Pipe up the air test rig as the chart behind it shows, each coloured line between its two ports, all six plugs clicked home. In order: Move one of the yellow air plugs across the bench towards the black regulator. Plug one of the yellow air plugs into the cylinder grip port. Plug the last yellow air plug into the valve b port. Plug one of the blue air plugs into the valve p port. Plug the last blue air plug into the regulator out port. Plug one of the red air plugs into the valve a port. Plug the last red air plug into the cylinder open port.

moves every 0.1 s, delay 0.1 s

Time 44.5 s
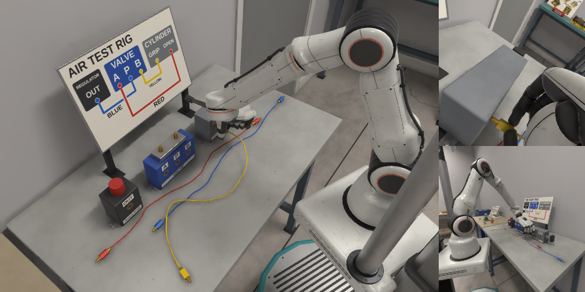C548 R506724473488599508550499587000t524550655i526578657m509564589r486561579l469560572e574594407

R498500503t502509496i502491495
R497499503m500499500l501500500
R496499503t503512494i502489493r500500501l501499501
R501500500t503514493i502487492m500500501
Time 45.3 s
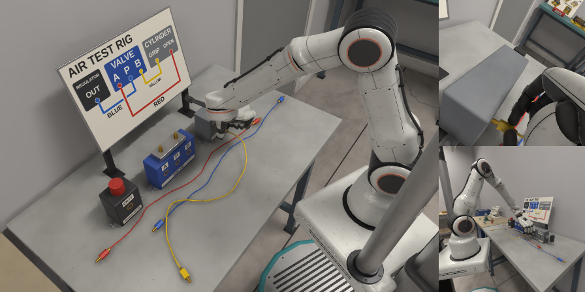C548 R506725473488599508550499587000t525550655i527578657m509564588r485562579l468560572e574595407

hold
Rt502512494i501488493m500500499r500500499l500500499
R502498499t503511495i501490494
R503498498t502510496i501491495
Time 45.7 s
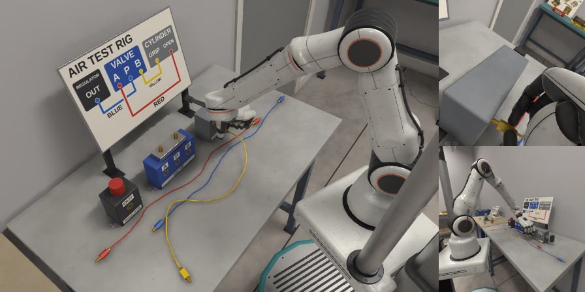C548 R506725473488599508550499587000t524550655i526578657m509564588r486562579l468560571e574595407

R503497497t503509496i502492496m500500501l501500501
R502495498
R500496500i501492495
R498498502
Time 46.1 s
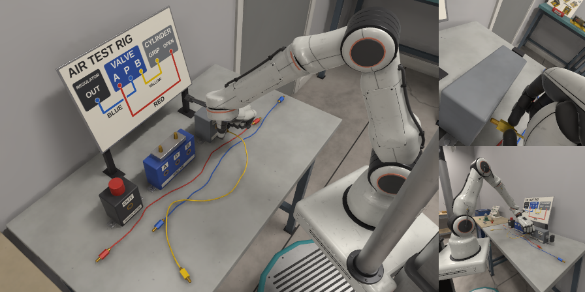C548 R506723472488599508550499587000t525550655i527578657m509564588r486562579l468560572e575594407

R497499503
R497499503
Rt502512494i502490494
R501499500500500500500t503514493i503488493
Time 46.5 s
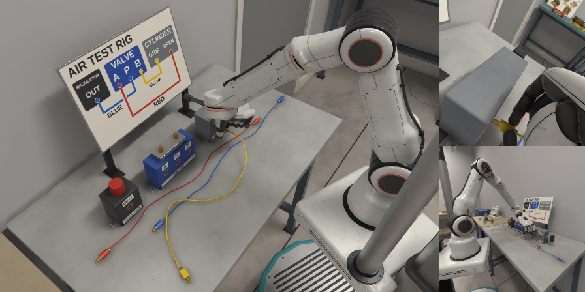C548 R505723473488599508550499587000t525550655i526578656m509564589r486562579l468560572e574594407

Rt503515492i503486492
hold
Rt502515493
hold
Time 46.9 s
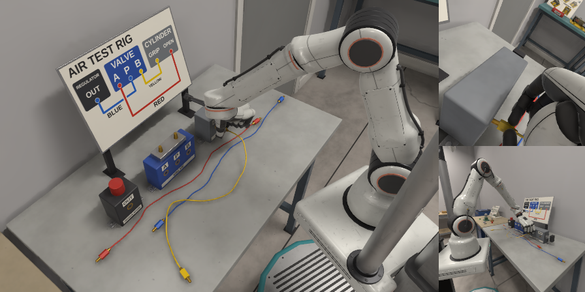C548 R505723473488599508550499587000t525550655i527578657m509564589r486562579l468560572e574594407

hold
R501499499t502516492i502485491
R502500498500499501500t503518491i503483490
R504501498i504484491
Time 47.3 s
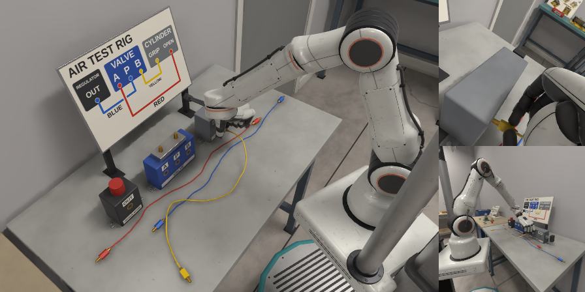C548 R505723473488599508550499587000t525550655i526578656m509564589r486562579l468560572e574594407

R504502499t502513494i502488494m500500499l501500500
Rt502509496i502492496
hold
Rm500500501
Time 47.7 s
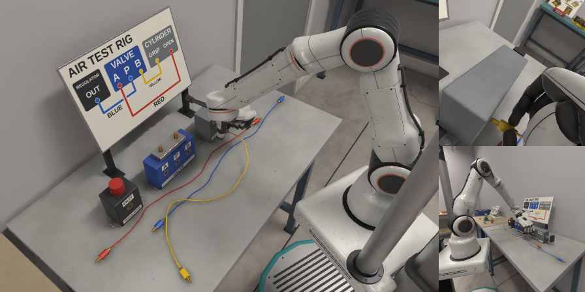C548 R506724472487599508549499587000t526550655i526578657m509564588r486562579l468560572e575594407

hold
hold
R500499500
R500499501
R499499501
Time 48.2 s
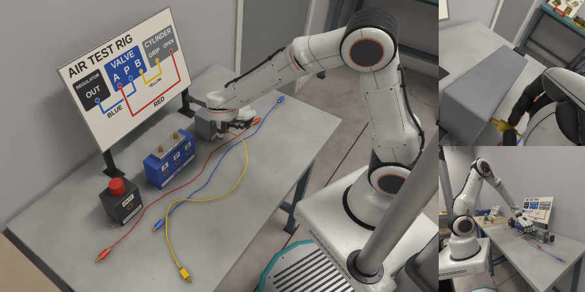C548 R506724472487599508549499587000t526550655i527578657m509564589r486562579l468560572e575594407

R499499502
R499499502
R499499502t501510495i501491495
Rt502512494i502489494
R499499501t502514493i502487493
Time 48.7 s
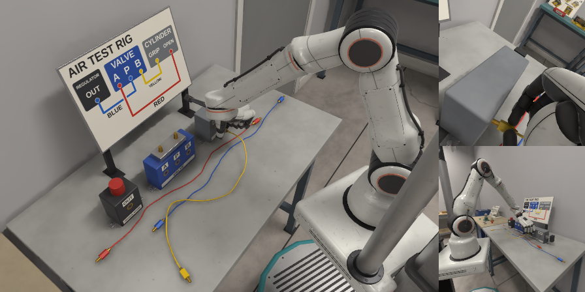C548 R505724473488599508549499587000t525550655i526578657m509564589r486562579l468560572e574595407

Rt503516492i503485491
R501499500t503518491i503484490
R500499500t503520490i502481488
Rt504520489
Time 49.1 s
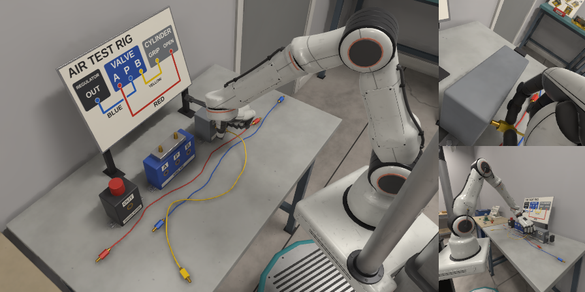C548 R505724473487599508549499587000t525550655i533577657m509564589r486562579l468560572e574594407

R501498499
R501498500t504518491i502483490
R501499501t504514493i502488493m500500499
R500500502t503510495i501492495r500501499l500500499
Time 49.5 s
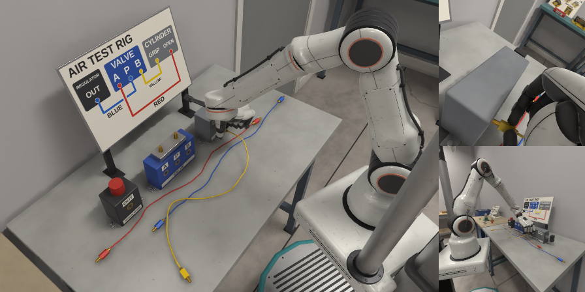C548 R505724473488599508549499587000t525550655i528578657m509564589r486562579l468560572e574594407

R499499502t503511494i500490494r500500499l501500500
R499499502t503510495i501491495
R498499502t503512494i502489494m500500501r500500501l501500501
Rt504515493i503488493
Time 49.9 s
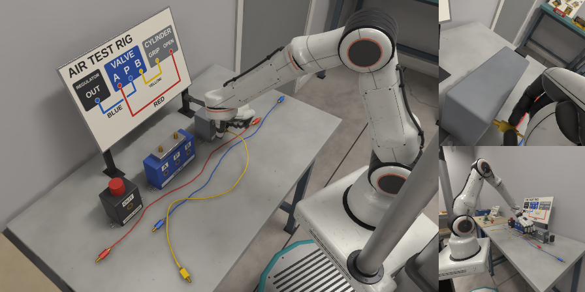C548 R505724473488599508549499587000t524550655i526578657m509564588r486562578l469560571e574595407

R498499502t504517492i503486491
R498499502501499501500t505518491i503484490
R497499502t505520490i503482489
R498499502501499502500
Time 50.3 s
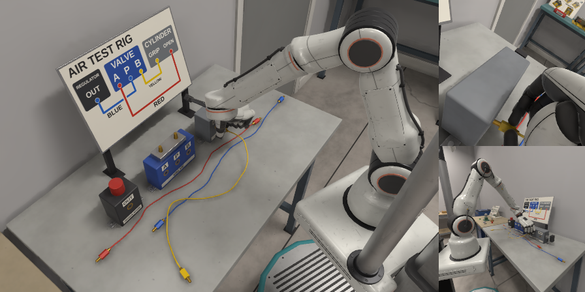C548 R505724473487599508549499587000t524550655i526578657m509564589r486562579l469560572e574595407

R498499502501499502500
R497499503501499502500
R497499502501499502500
R498498502501499502500
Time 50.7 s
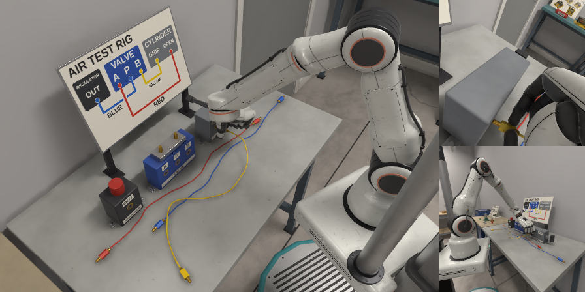C548 R505724474484598510548499588000t524550655i526578657m509564589r486562579l469560572e575594407

R498498502501499502500
R497499502501499502500
hold
R498498502
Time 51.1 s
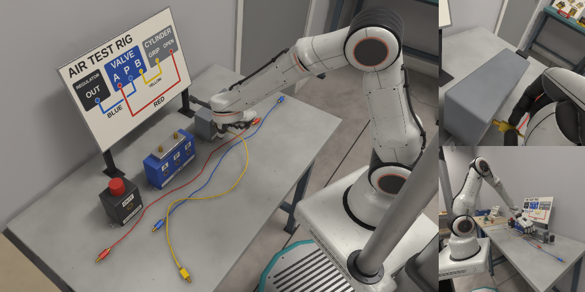C548 R505724474482598511546499589000t524550655i526578657m509564589r486562579l469560572e576593406

hold
hold
R498498501
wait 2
R499499501
R500499500
R500498500
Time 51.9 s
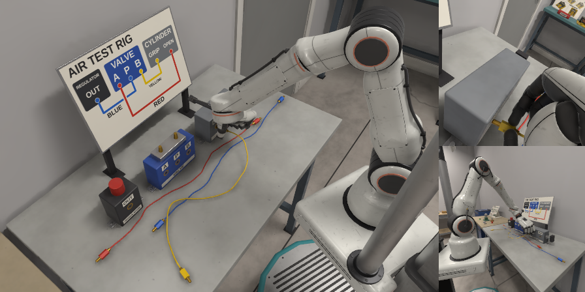C548 R505724474482598511546499589000t524550655i526578657m509564589r486562579l469560572e576593406

hold
R500498499
R501498500
R500498501
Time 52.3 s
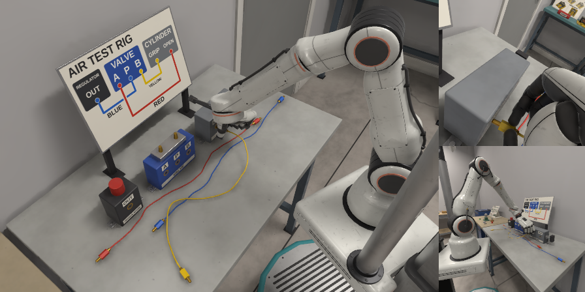C548 R505724473482598511546499589000t525550655i526578657m509564589r486562579l469560572e577593406

Rt505518491i504484490
R499499501t505515492i503487492
Rt505517491i503485491
R500500502t505519490i504483489
R502500502t505520490i504482489
R501499501
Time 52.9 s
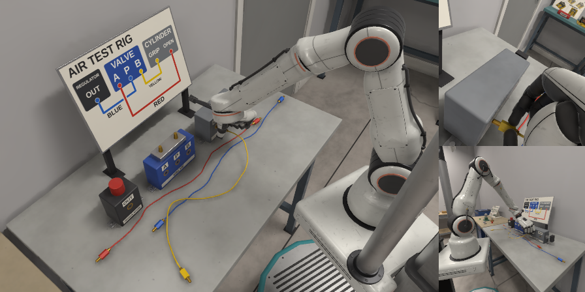C548 R505724473481598511546499589000t525550655i526578657m509564589r486562579l469560572e577593406

R501499500
R502501500
R501501500
R500500500t504516492i503486492r499500499
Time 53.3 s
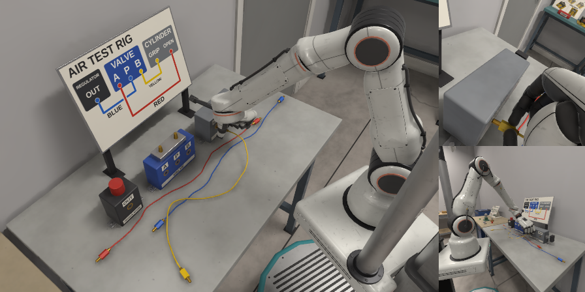C548 R505724474481598511546499589000t525550655i526578657m509564589r486562579l469560572e577593406

R499499501t503512494i502490494m500500499
Rt504514493i503488493
Rt504516492i503486492
R499500500t504518491i503484490m500500501
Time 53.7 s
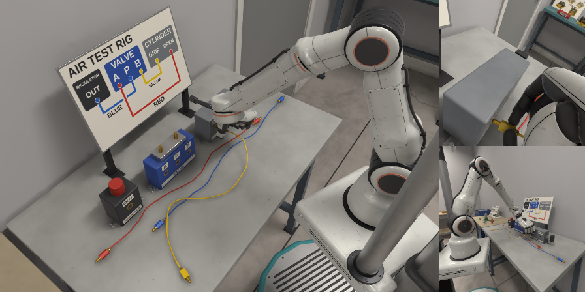C548 R505724474481598511546499589000t525550655i526578657m509564588r485562579l469560572e576593406

R498500498t504520489i502481488
R498498498i502481488
R499498499
R500498498
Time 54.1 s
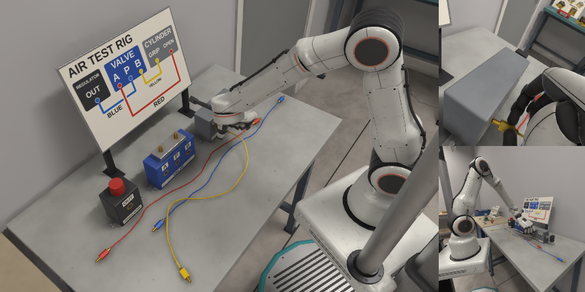C548 R505725473481598511547499589000t525550655i528578657m509564589r485562579l469560572e576593406

R501499499
R501500501t504518491i503484490
R500500502t503514493i502488492m500500499r500500499
R499499502t503510495i501491495l500500499
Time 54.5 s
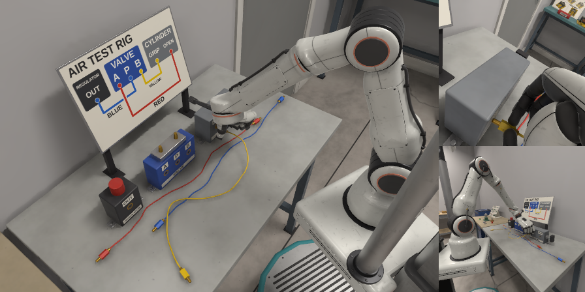C548 R505724473482598511546499589000t525550655i527578657m509564589r485562579l469560572e576593406

R499499502t504512494i502489494
R499499502t504514493i503487493l501500500
Rt504516492i503486491m500500501l501500501
Rt504518491i503484490r500500501
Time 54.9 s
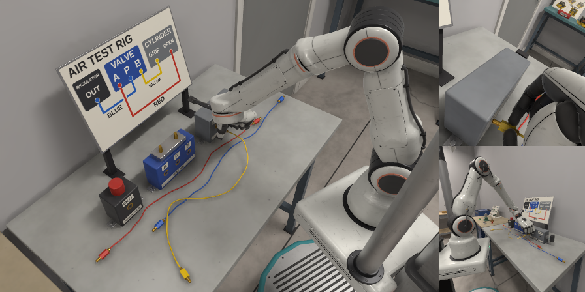C548 R505724473482598511546499589000t525550655i527578657m509564588r485562578l468560571e576593406

Rt505520490i503482489
hold
hold
R498499502501499501500
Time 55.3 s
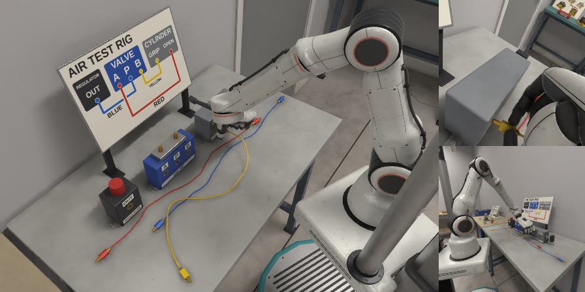C548 R504724473481598511546499589000t525550655i526578657m509564589r485562579l468560572e576593406

hold
R498499502501499501500
R497499502501498502500
hold
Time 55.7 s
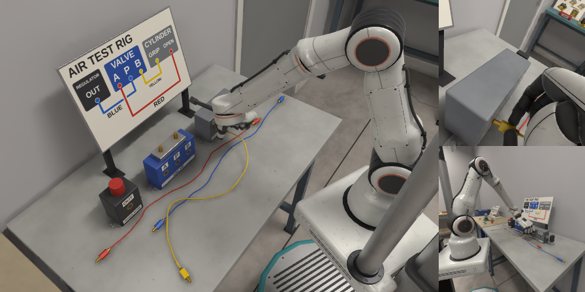C548 R504725473480597512545498589000t525550655i526578657m509564589r485562579l468560572e577593406

R498498502
hold
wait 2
R498499501
hold
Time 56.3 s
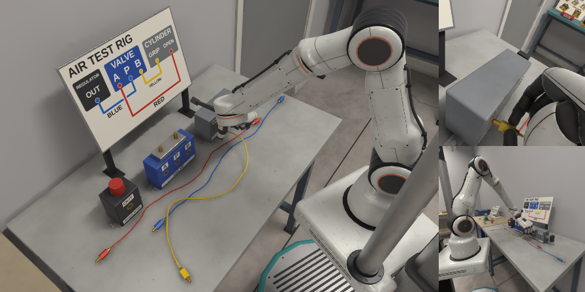C548 R504724473479597512544499590000t525550655i526578657m509564589r485562579l468560572e577593406

hold
R499498501
R500499500
hold
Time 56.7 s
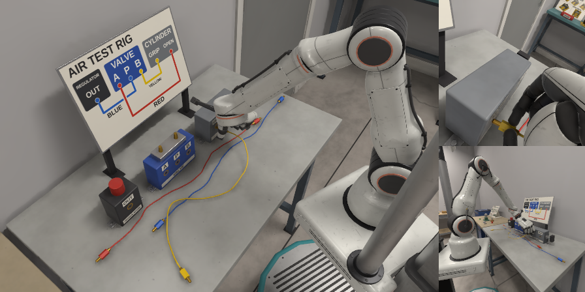C548 R504724473479597512544499590000t525550655i526578657m509564589r485562579l468560572e577593406

hold
R500498499
R501498500
R500498501
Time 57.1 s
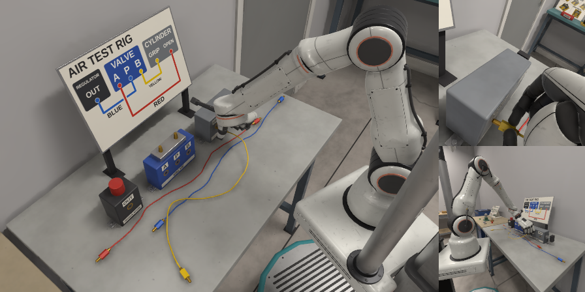C548 R504724473479597512544499590000t525550655i526578657m509564589r485562579l468560572e577593406

Rt504518490i504484490
Rt504515492i503487492r500500499
R499499502t504517491i503485491
R500499502t504519490i504483489
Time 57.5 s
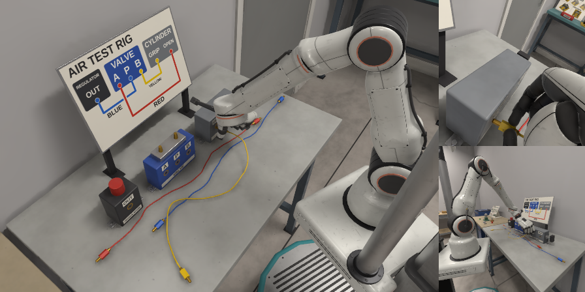C548 R504724473479597512544499590000t525550655i526578657m509564589r486561579l468560572e577593406

R502499502t504520490i504482489
hold
R502500500
R502501499t504518491i504484490
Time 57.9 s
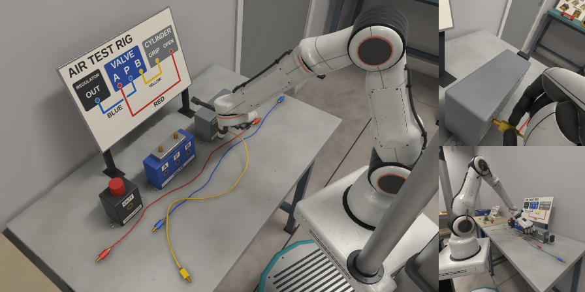C548 R505724474479597512544499590000t525550655i526578657m509564589r486561579l468560572e578593406

R501501500t503517491i503485491
R500500501t503513494i502489494m500500499l500500499
R499499502t503509496i502492496r500501499
R498499502t503511495i502490495r500500499l501500500
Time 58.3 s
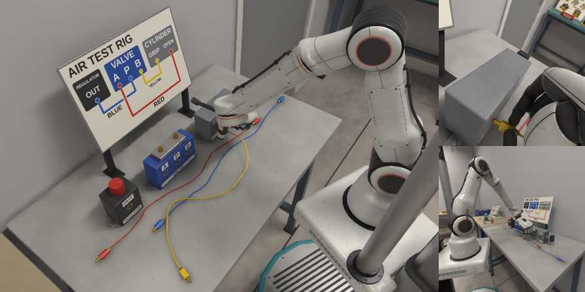C548 R505725474479597512544499590000t525550655i526578657m509564588r486561579l468560571e577593406

Rt503513493i502488493
R499498500t503515492i502486492m500500501r500500501l501500501
R499499499t504517491i503485491
Rt504519490i504483489
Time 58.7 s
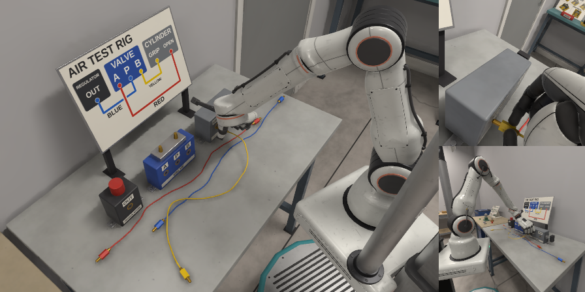C548 R505725473479597512544499590000t525550655i526578657m509564588r486562579l468560572e577593406

Rt504520490i504482489
R499499501
R499499502
R498499502
R498498500
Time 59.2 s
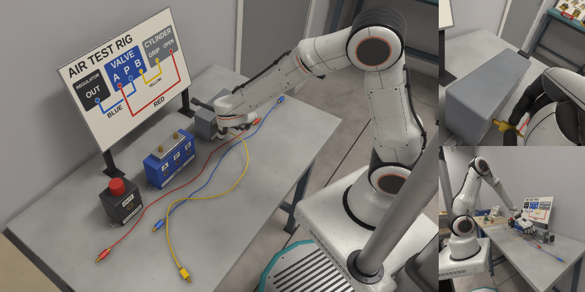C548 R505725473479597512544499590000t525550655i526578657m509564589r486562579l468560572e577593406

R498498498
R498498499
R500497500
R501497499
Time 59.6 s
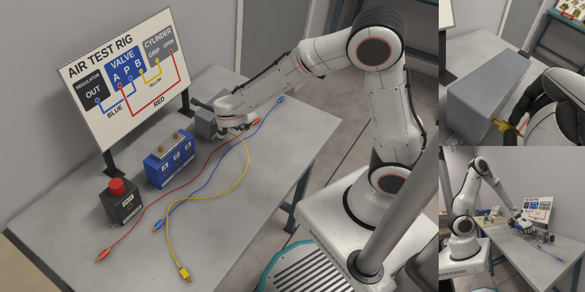C548 R504725473479597512544499590000t525550655i526578657m509564589r486562579l468560572e577593406

hold
R502498500t503518491i503484490
R503498501t503514493i503488493m500500499r499500499l500500499
R501498501t502510495i500490494r499500498
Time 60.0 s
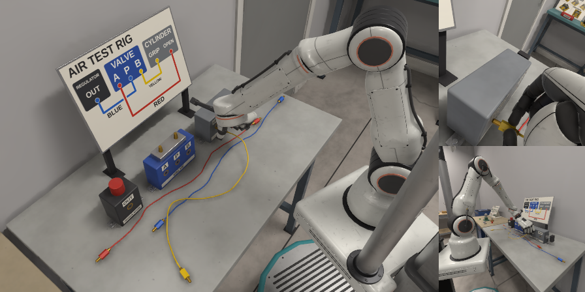C548 R504724473479597512544499590000t526550655i528578657m509564589r486562579l468560572e578593405

R499498501t502512494i498488493r500500499l501500500
R499499501t502510495i500490494
R500501501t503512494i502489494
R500501502t503514493i503487493m500500501
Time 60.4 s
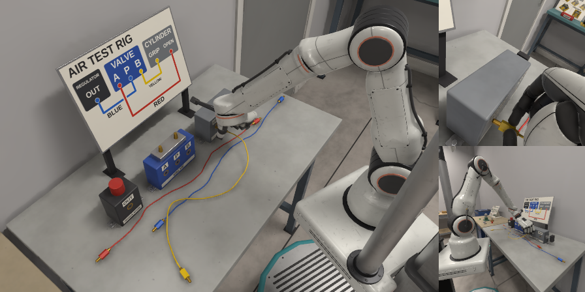C548 R504724473479597512544499590000t525550655i526578657m509564588r486562578l468560571e578593405

Rt503516492i503486492
R502499501t503518491i503484490
R501498501t504520490i503482489
R501499500
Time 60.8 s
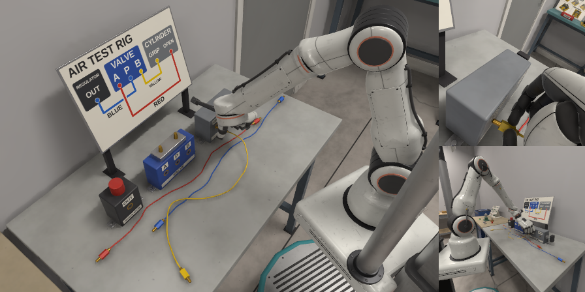C548 R505724473479597512544499590000t526550655i527578657m509564589r486562579l469560571e578593406

R503500501t503518491i503484490
Rt503514493i503488493m500500499
R501499501t502510495i502492495
R499499501t502509496
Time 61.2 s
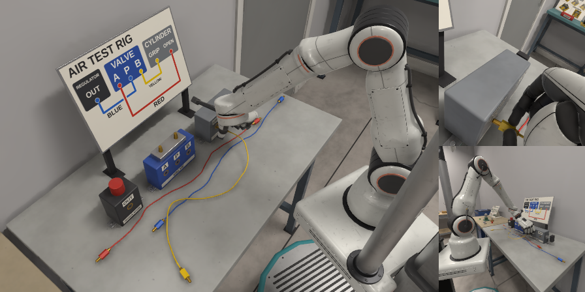C548 R505724474479597512544499590000t526550655i526578657m509564589r486562579l469560571e578593406

R498499502t502510495i501491495
Rt502512494i501489494m500500501
R498498501t503514493i502487493
R500499500t503516492i503486492
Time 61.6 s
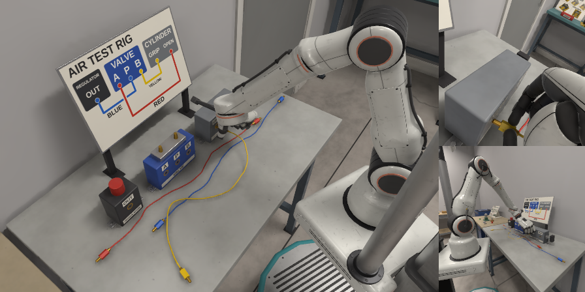C548 R505724474479597512544499590000t525550655i526578657m509564588r486562579l469560571e578593406

R501499500t504518491i504484490
R500499501t503520490i503482489
R499499502
hold
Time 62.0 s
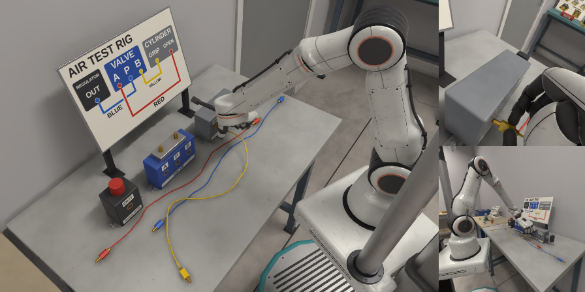C548 R505724474479597512544499590000t526550655i527578657m509564589r486562579l469560571e578593406

R498498502
hold
R498498500
R499499499
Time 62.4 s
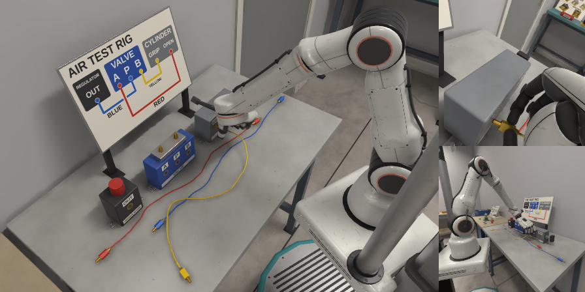C548 R505724474479597512544499590000t525551655i529579657m509564589r486562579l469560571e577593406

hold
R500500499
R500501499t504519490i501481488
hold
